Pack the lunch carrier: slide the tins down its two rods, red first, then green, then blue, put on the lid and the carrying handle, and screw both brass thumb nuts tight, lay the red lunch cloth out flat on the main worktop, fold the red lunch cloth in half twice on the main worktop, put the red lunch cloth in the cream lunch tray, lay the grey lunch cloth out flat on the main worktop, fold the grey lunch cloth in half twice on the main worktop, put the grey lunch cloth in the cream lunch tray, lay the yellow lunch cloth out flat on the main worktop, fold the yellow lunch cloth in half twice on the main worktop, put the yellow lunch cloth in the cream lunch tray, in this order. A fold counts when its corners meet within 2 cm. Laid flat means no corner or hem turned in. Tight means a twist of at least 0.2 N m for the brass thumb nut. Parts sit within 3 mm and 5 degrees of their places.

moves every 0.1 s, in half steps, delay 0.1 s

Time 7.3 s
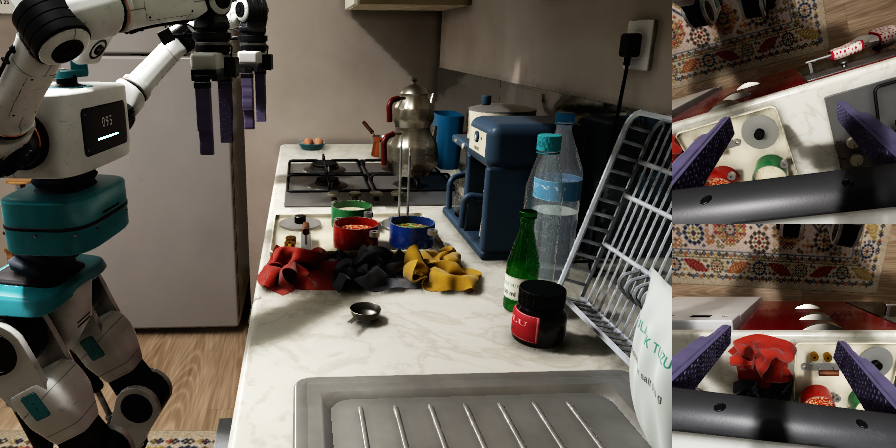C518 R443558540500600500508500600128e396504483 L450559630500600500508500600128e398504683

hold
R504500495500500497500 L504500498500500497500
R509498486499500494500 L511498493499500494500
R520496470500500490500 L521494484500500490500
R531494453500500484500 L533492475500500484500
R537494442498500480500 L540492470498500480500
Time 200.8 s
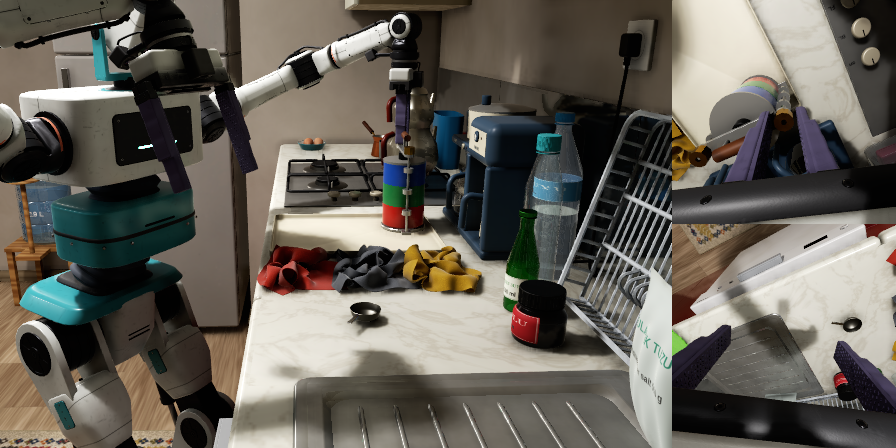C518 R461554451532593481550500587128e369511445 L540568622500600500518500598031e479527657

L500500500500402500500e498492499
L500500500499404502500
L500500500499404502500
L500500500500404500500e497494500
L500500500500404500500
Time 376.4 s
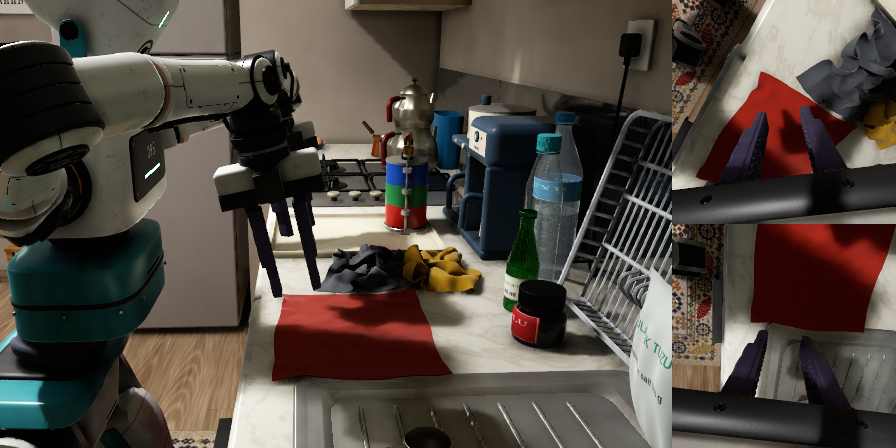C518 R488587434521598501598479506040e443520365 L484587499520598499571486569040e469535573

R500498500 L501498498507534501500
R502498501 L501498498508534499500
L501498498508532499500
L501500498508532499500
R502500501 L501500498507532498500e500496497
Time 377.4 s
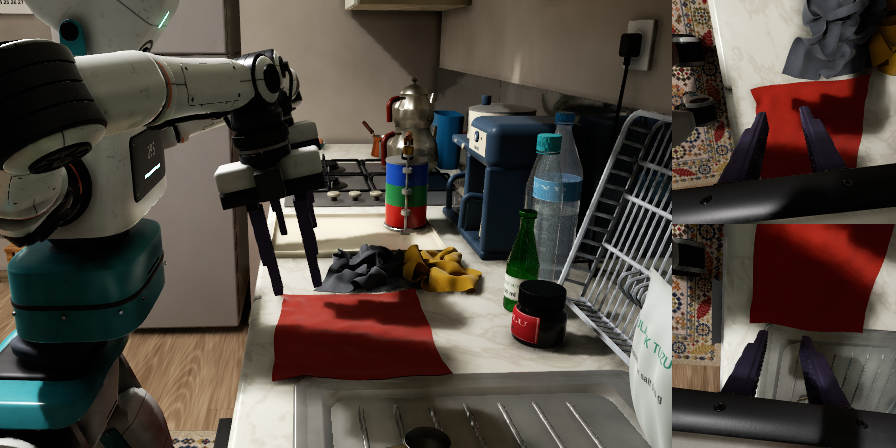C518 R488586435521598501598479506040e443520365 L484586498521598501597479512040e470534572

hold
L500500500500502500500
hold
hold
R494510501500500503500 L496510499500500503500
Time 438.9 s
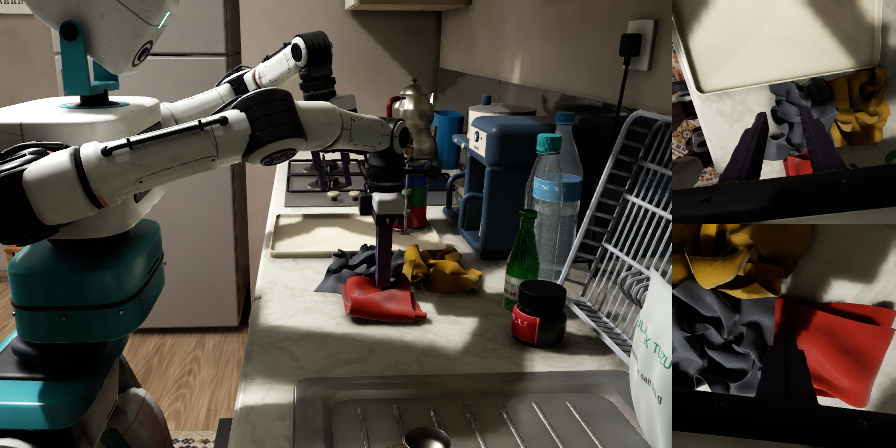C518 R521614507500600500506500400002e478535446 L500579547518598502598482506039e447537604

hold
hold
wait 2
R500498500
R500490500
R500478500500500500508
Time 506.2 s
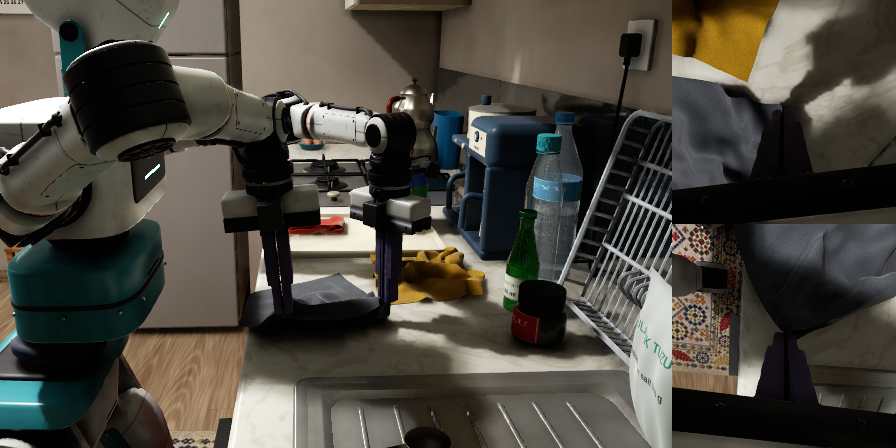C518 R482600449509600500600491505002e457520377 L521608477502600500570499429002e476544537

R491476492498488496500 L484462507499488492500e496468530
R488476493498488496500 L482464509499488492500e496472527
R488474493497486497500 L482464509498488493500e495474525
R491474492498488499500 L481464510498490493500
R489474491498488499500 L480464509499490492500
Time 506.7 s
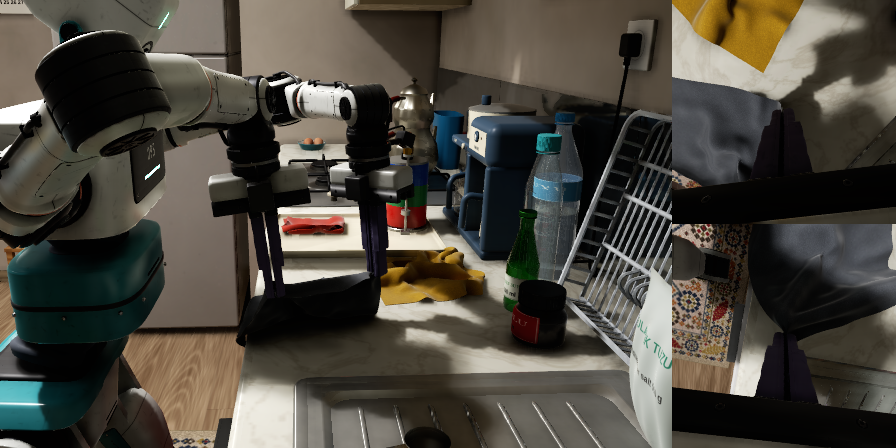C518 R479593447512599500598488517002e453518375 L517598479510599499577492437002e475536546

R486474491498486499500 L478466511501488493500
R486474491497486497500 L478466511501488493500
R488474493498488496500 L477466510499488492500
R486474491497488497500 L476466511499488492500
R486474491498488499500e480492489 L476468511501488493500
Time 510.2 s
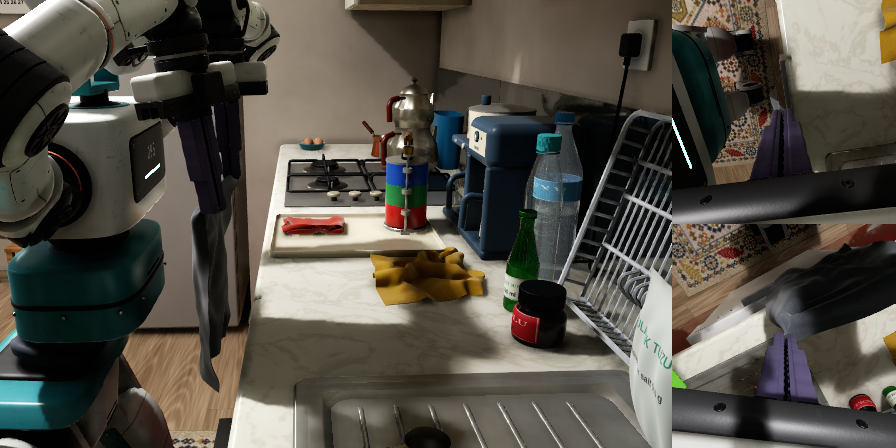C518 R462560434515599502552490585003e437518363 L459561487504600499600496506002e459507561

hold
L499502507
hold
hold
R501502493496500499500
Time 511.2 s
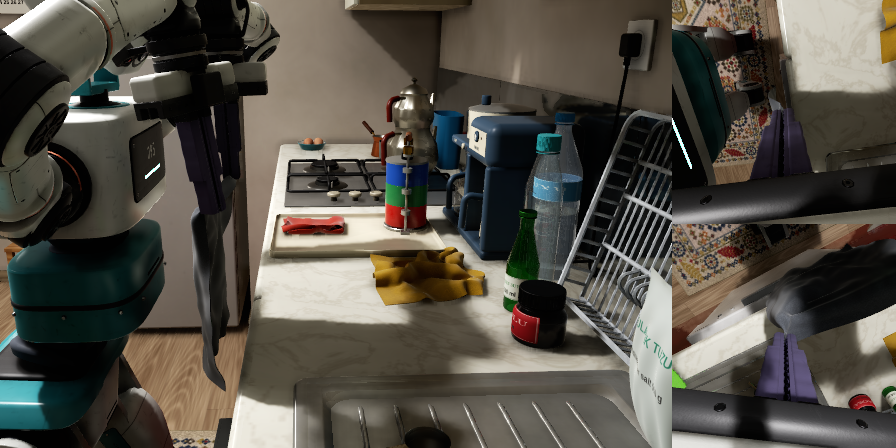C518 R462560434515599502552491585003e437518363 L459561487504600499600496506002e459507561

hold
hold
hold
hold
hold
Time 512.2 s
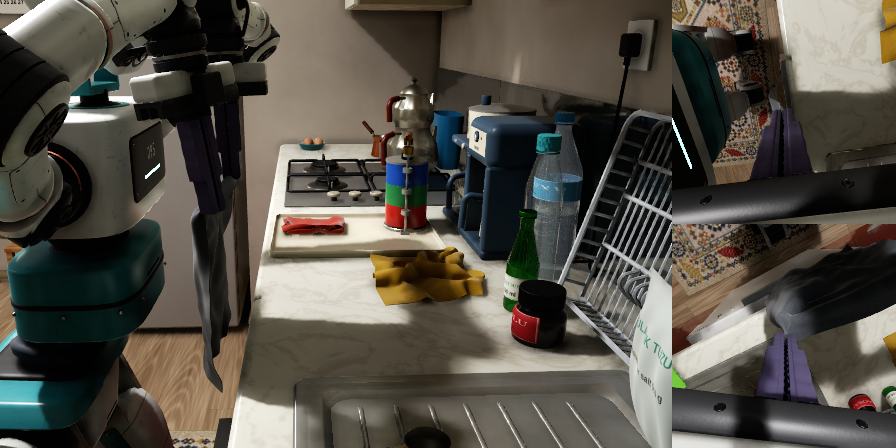C518 R462560434515599502552491585003e437518363 L459561487504600499600496506002e459507561

hold
hold
hold
hold
R508504499 L508502506
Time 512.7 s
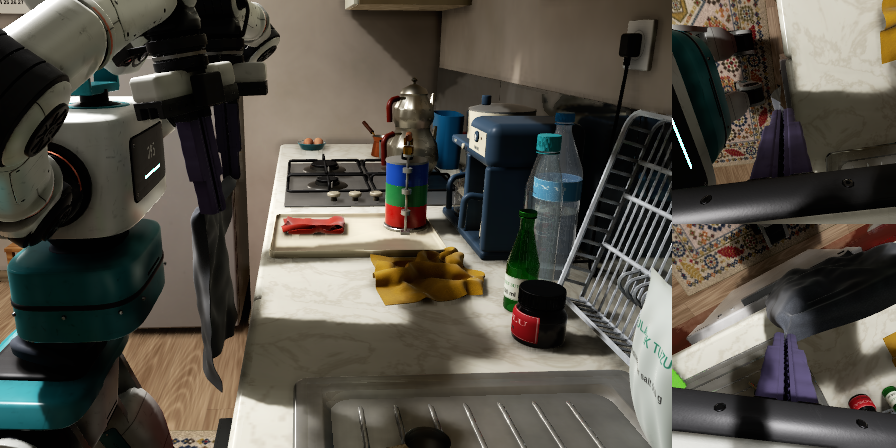C518 R462560434515599502552491585003e437518363 L459561487504600499600496506002e459507561

R516506503 L518502507503500500500
R526508506 L528506507
R532512508 L535508508501500498500
R535514508 L538510507
R533514506e512498507 L539510506501500498500
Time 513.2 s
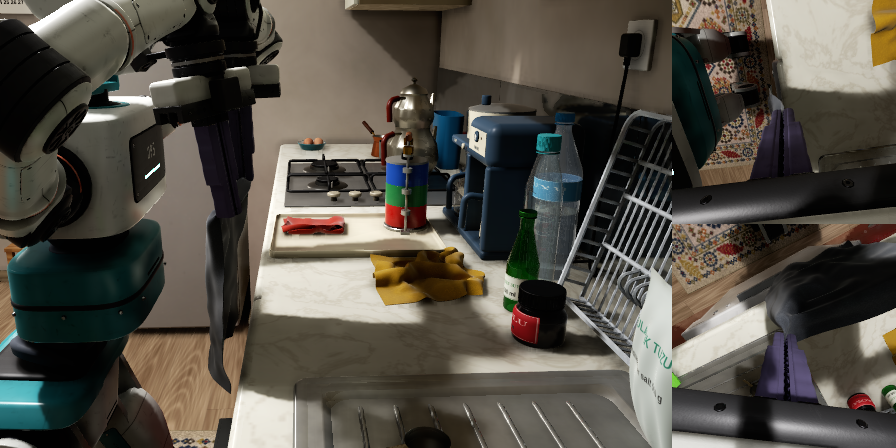C518 R467562436515599501552492585003e440517366 L465562488505600499600496506002e460509562

R535516505500500500500e511500506 L539512503
R536518503 L536516503501500498500
R537518502499500502500 L536518503
R537518502 L536518503501500498500
R534520502 L536520503
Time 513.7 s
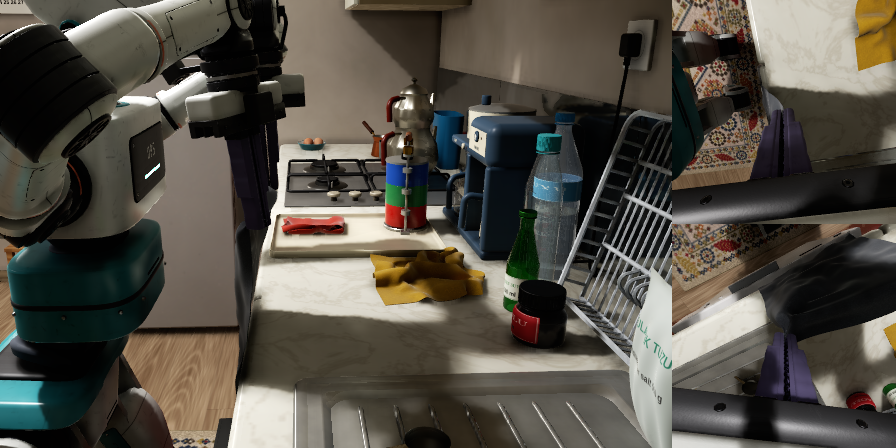C518 R476566438513599500552493585003e444518368 L475566488506600500600494506002e463512562

R533520501500500500500 L534520502e504508501
R533520501 L532522502
R532522502 L532522502500500497500
R530524501500500500500 L530522501
R530524501 L529522503
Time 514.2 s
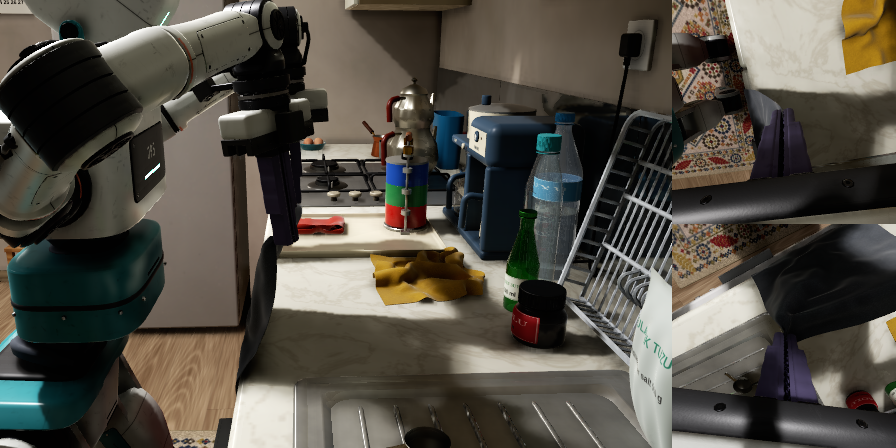C518 R485572438513599500552493585003e449520369 L484572489507600500600493506002e465516562

R528524500499500502500 L529526503
R528526500e511504506 L529526503
R527526501e509504505 L527526501
R527526501500500500500e511506506 L527526501
R527528501 L527528501
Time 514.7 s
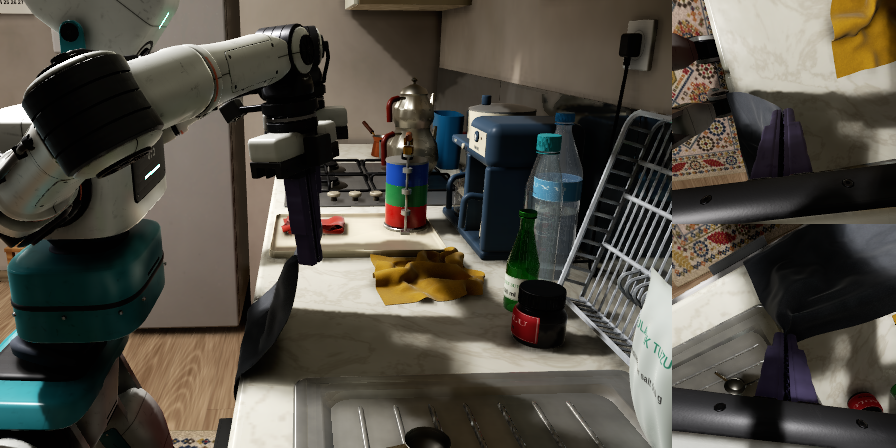C518 R493579439512599500552494585003e452522371 L491579489507600500600493506002e467520561

R528528500 L527528501
R526528500499500502500 L527528501
R526526500 L526528503
R527526501 L526528503
R527526501500500500500 L527526501
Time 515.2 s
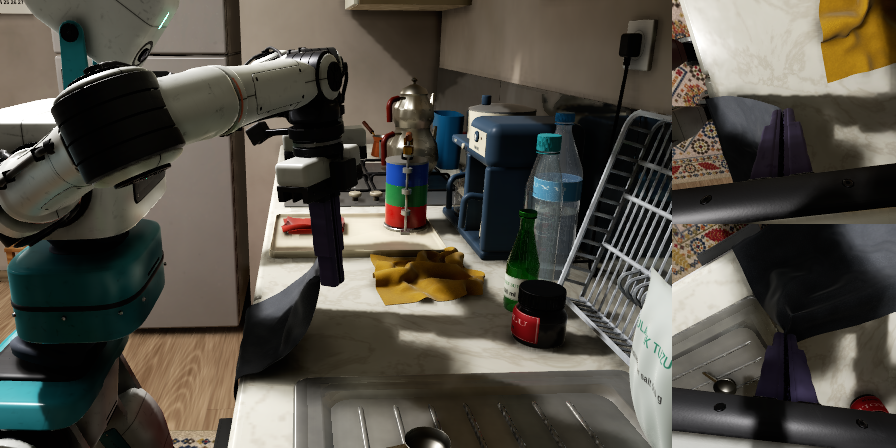C518 R500587439510599500552495585003e456525373 L499587490507600500600493506002e470525561

R526526500 L529526503
R527526501500500500500 L529526503500500500500e505510494
R527526501500500503500 L526526503
R526526500 L526526503
R526526500499500502500 L527528501500500503500
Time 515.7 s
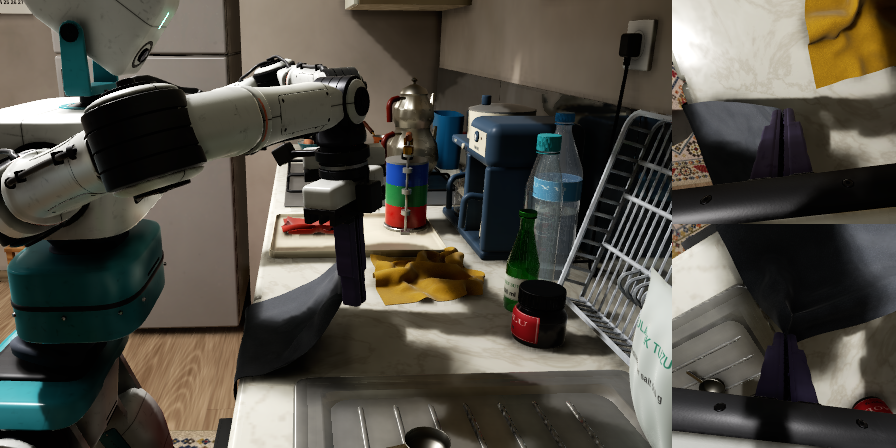C518 R508594439508600500552495585003e460528376 L506594490506600500600494505002e471529559

R527526501 L527526501
R527524501499500502500 L527526504
R526524500 L527526504
R526524500499500502500 L529526503500500500500
R527524501500500503500 L527526501
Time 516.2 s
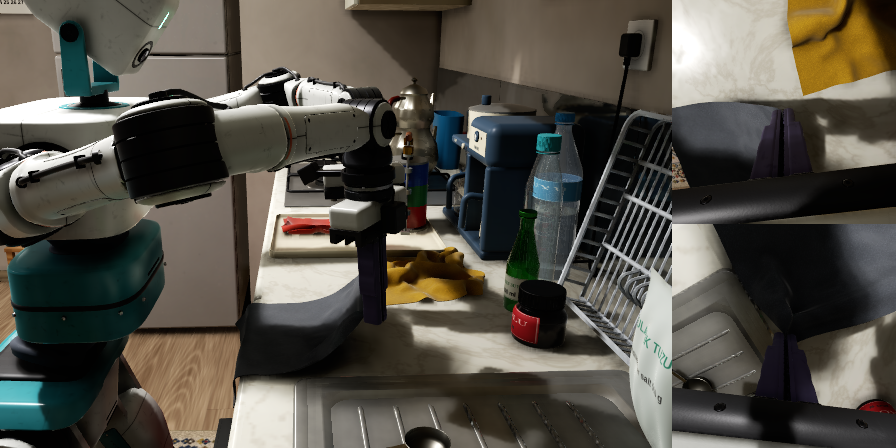C518 R515601440507600500553497585003e465531379 L514601491505600500600495505002e473534556

R528524500e515504517 L527526501500500503500
R528524500 L529524503
R528522500499500502500 L529522503
R530522501 L530522504500498500500
R530520501499500502500 L532522502
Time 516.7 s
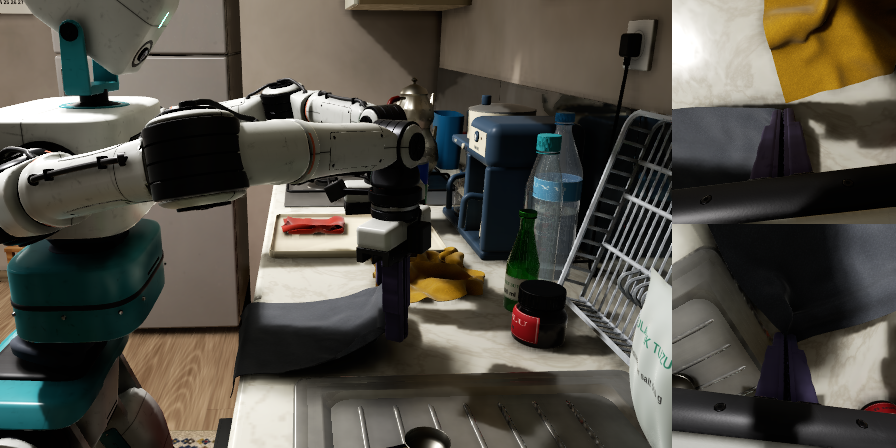C518 R522607440504600500553498585003e469534384 L522608491503600500600497505002e475539552

R530520501499500502500 L532520502500500503500
R531520500500500503500 L532518502
R533518501500498503500 L532520502
R533518501497498503500 L533520504500500500500
R533516501499500502500 L533518504
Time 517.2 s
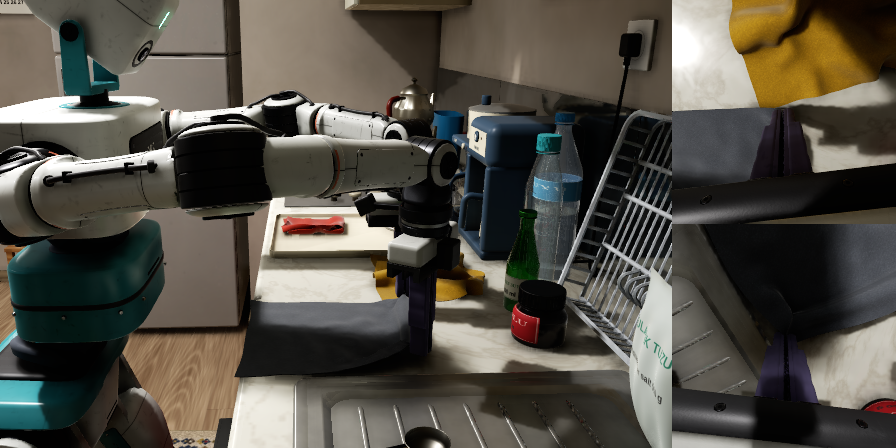C518 R531613441501600500552499585003e474538391 L530614492501600500600499506002e476544546

R527514501499500502500 L527514501500500500500
R520510501 L520510501
L512504502500500500500
hold
R501498498500500500500
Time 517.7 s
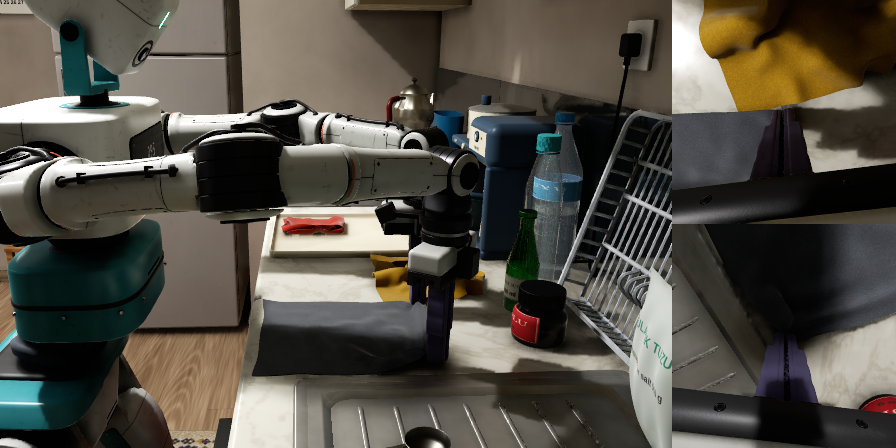C518 R536616441500600500552501585003e477540396 L536617492500600499600500505002e476548539

hold
hold
hold
R501500498
R506500499
R508500499
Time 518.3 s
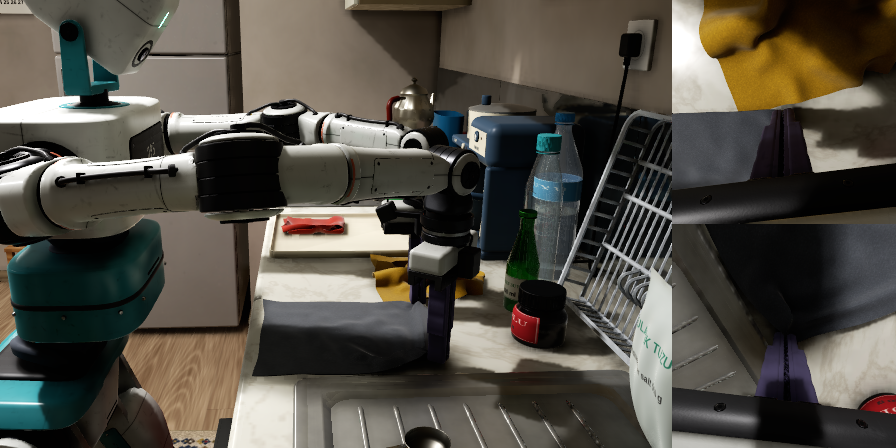C518 R537616441499600500552500585003e477540396 L536616492500600499600500505002e476548539

R511500499 L500498500
R511500499
R511500499 L500498500
R511502499 L502498501
R511502499
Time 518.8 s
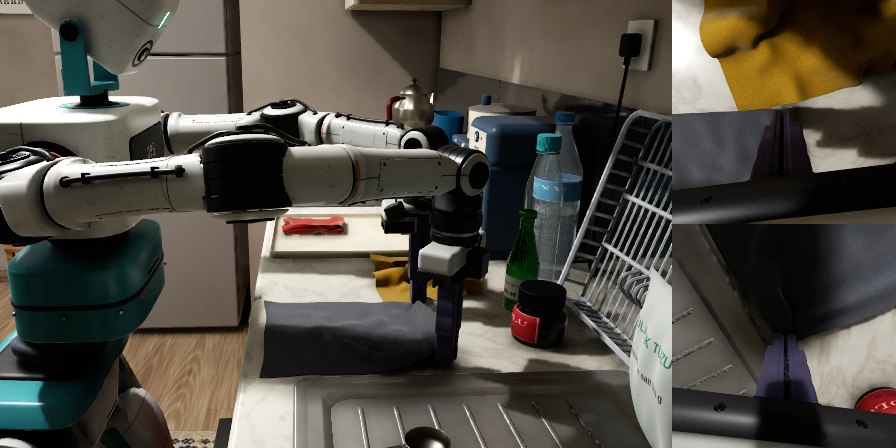C518 R540616441499600500552500585003e478541399 L536616492500600499600500505002e476548539

R510500498 L500498500502498501500
R507500498
hold
hold
hold
R500500497500500500530 L499500502500500500530
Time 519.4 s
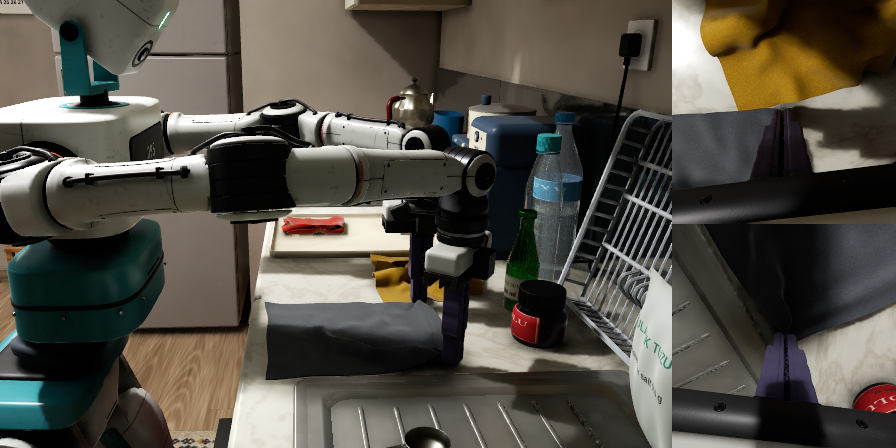C518 R541616441499600500552500585003e479542401 L536616492500600500600500506002e476548537

hold
hold
R500500500498500499500
hold
hold
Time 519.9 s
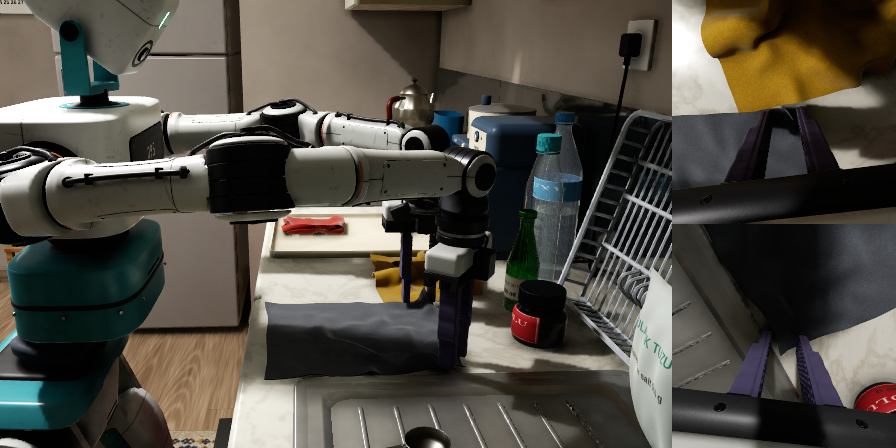C518 R541616441500600500552500585033e479542400 L536616492500600500600500506032e476548538

hold
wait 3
R500494500 L500494500
R500482500500502500500 L500484500
R500468500500504500500 L500470500
R500458500500506500500 L500462500e497476495
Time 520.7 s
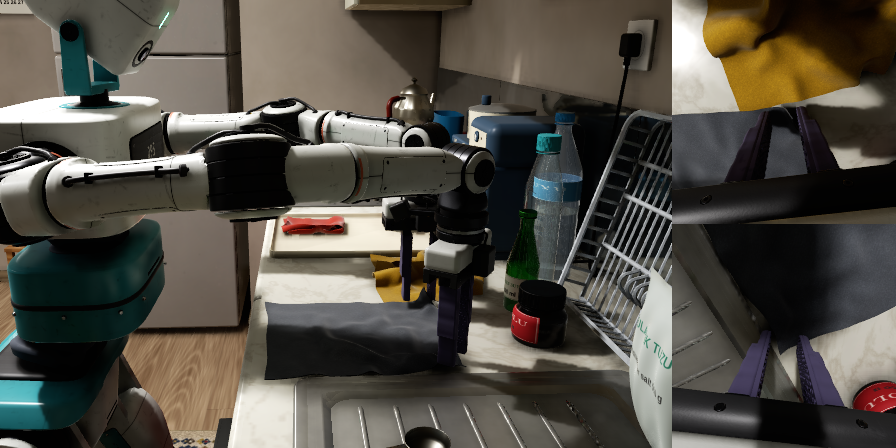C518 R541614441500600500553500585033e479541400 L536614492500600500600500506032e476547538

R500456500500512500500 L500460500e498472490
R498462499499520502500 L500464500
R496466499497526503500 L496468499500502503500
R494468501499528504500 L496470499
R493468499500528503500 L493472499
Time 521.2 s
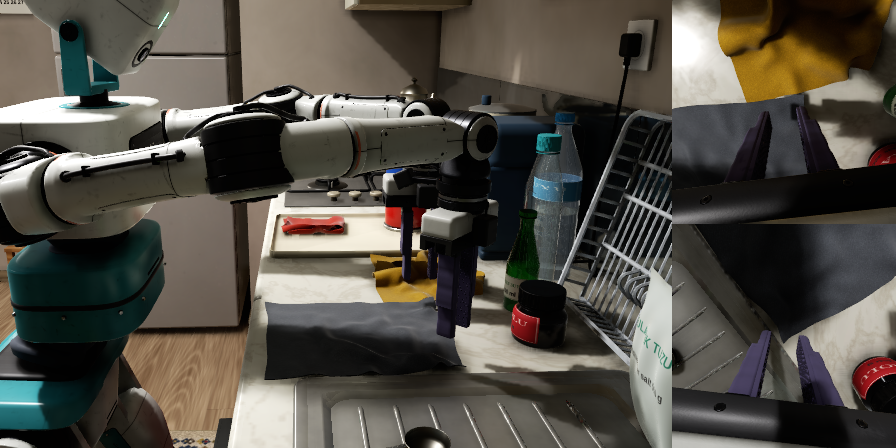C518 R541603441499600499565502576033e478536402 L536604492499600500600501506032e475541536

R490468500499528502500 L491472498
R486470499497528503500 L488474498500500503500
R486472499497528503500 L488474498
R484474497497528503500 L487476497500500503500
R481476498499528504500 L484478497
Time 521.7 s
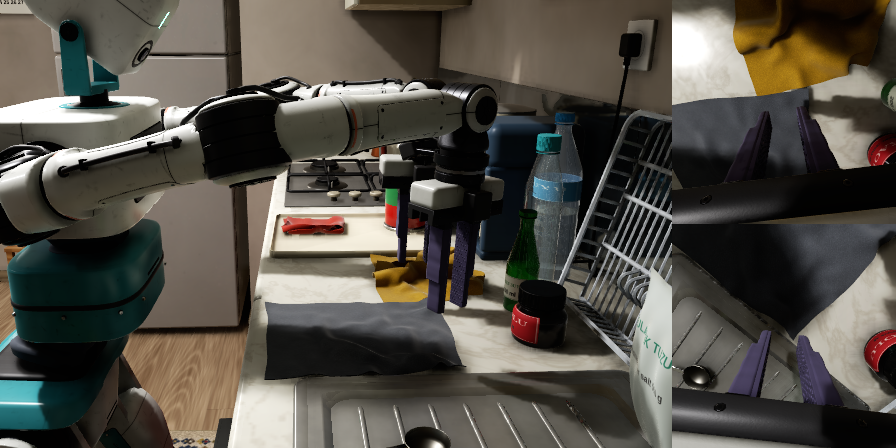C518 R538595441496600498583504556033e477532402 L533597492497600500600503505032e475538536

R478476498499528504500e489478494 L481480498500500503500
R477478497499528502500 L480482496
R476482498499528502500 L478484495500500503500
R474486497499528504500 L477486497499500504500
R471488497499528504500 L477490497
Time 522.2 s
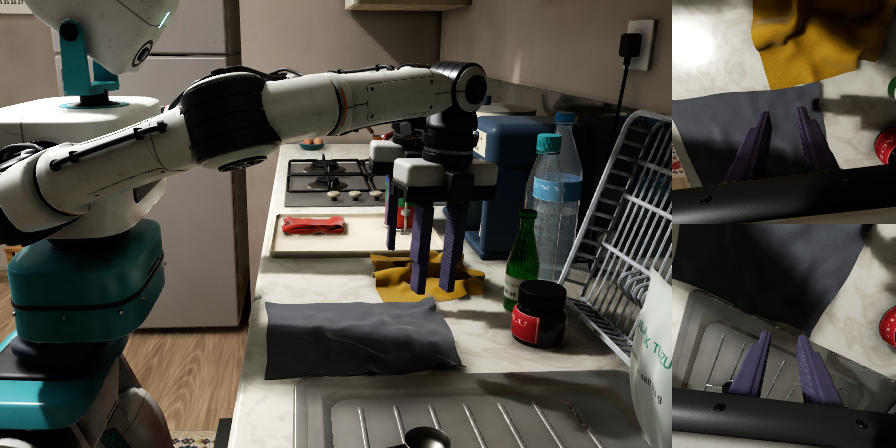C518 R532589440493600498595507532033e474527399 L528591491495600500600505506032e474534538

R470490496497528503500 L475494495
R471494497497526503500 L474494494500500503500
R478496498500520503500 L480496496
R486500499500512503500 L490500497
L497500497
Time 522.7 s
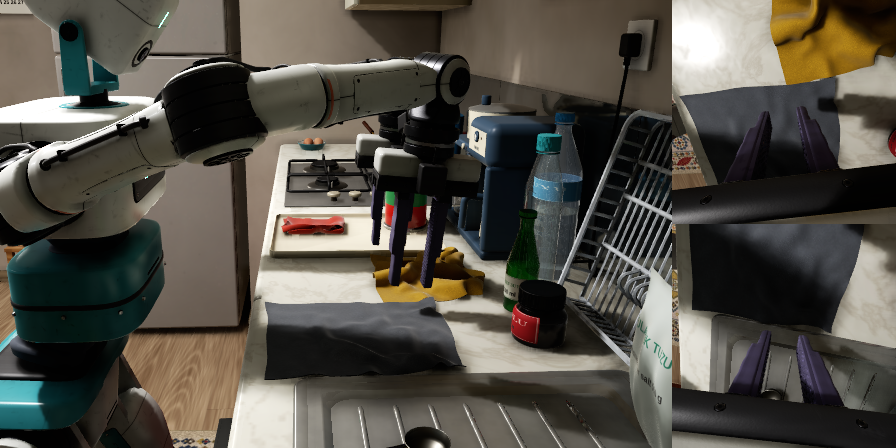C518 R525586439490600499599510508033e471525395 L522589490493600500600507506032e474533542

hold
hold
R507504501 L507504501498500499500
R514510501500500497500 L514508501
R522518505 L524514502496500499500
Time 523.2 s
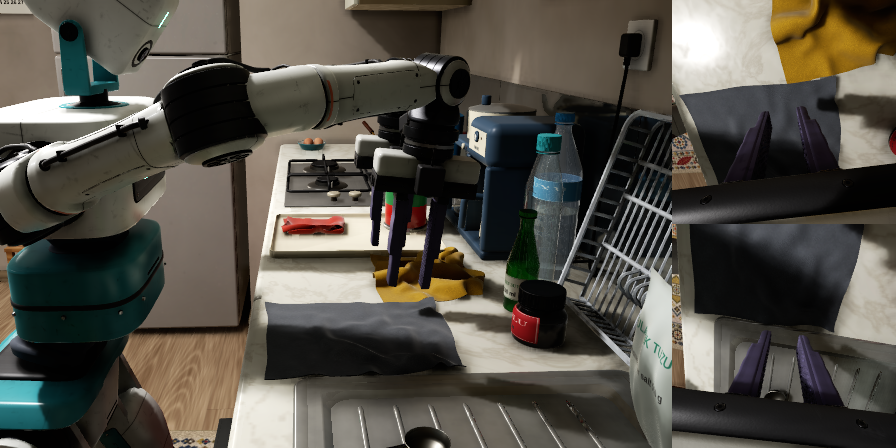C518 R525587439490599499599510506033e472525395 L522590489494600499600506506032e474533543

R526524506500500497500 L530518501496500499500
R529528506501500496500 L533522501495500496500
R527528504501498496500 L530522501495500496500
R526526503501498496500 L527522501495500496500
R526526503499500494500 L527524501495500496500
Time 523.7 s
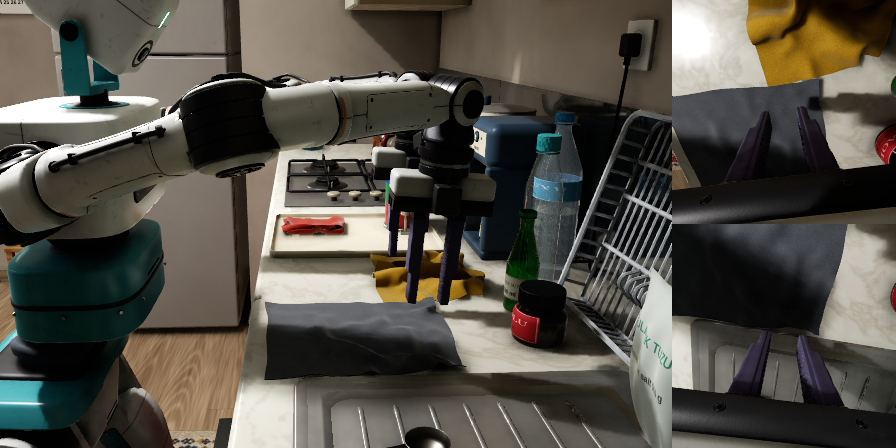C518 R532594441493600499600507506033e474528398 L530595490495600495600505505032e475537540

R523530503 L526526500495498496500e503512493
R522530502501500496500 L523526500495498496500e502508494
R522530502501500496500 L523528500497500497500e500514490
R522530502 L522528502497500497500
R520532504500500497500 L520532501
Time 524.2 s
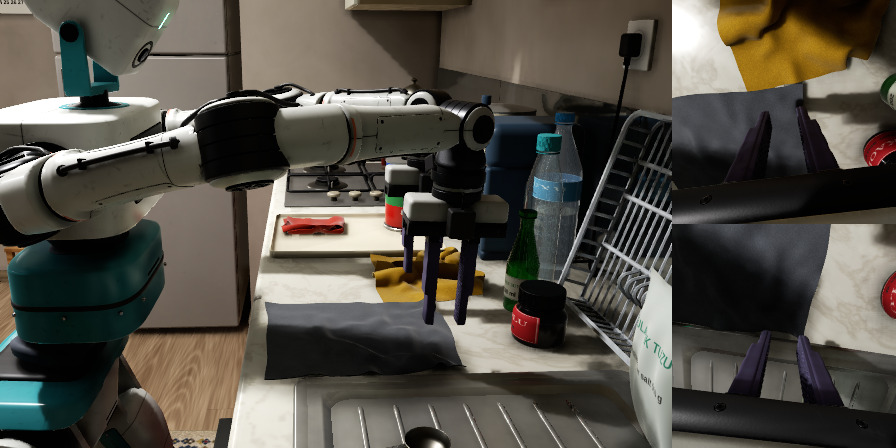C518 R538602441496600500600504506033e477533401 L536602490498600491600503506032e475541537

R519536502 L519534502498500499500
R517534501 L516534500
R512534502 L511534499497500500500
R504536501 L506534499
R503536500 L503534500
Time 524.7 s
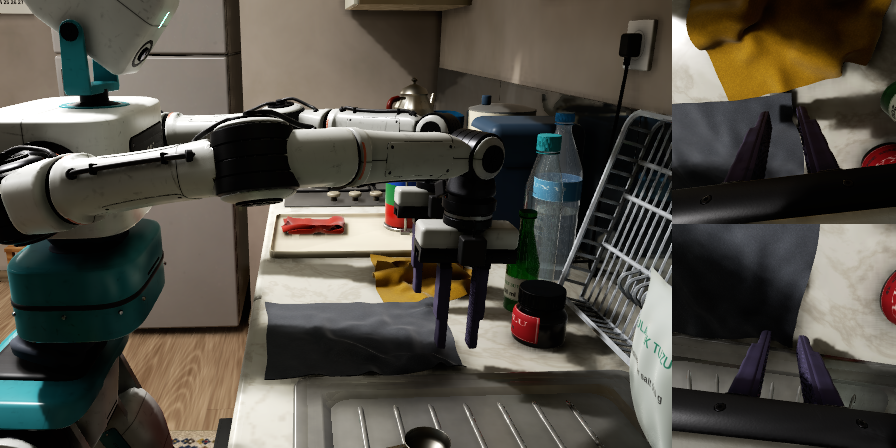C518 R542611442497600499600503506033e479538405 L540612490498599489600503506032e476547533

R500528500 L500528500
R500520500 L500520500
R500510500 L502510501
R500504500
hold
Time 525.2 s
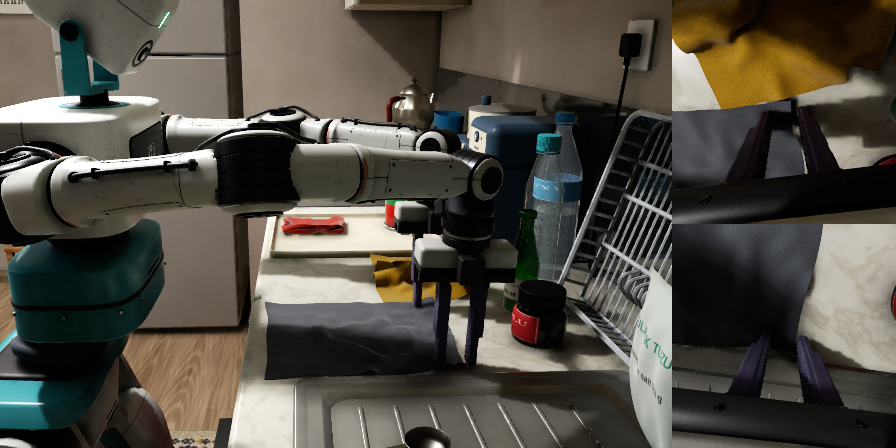C518 R543617442497600499600503506033e480541404 L541617490498599489600503506032e476551533

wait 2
R500502500 L500502500
R500504500 L498506499
R500504500 L498510499
R500504500 L500510500
R500504500 L500512500
R500504500500500500494 L500510500500500500495
